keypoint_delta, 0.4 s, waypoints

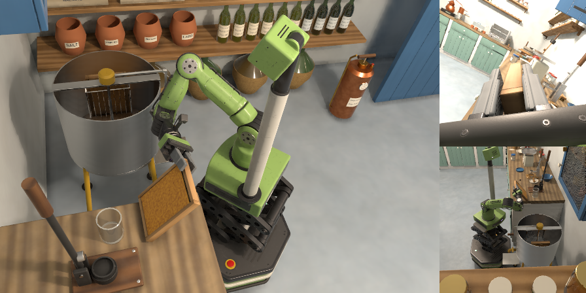R 10 971 723, 41 -19 -89, -76 -62 -22, 28. Camera 2001, 8 77 64, 99 -11 0

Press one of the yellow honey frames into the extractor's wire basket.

R450475486465466490502511501
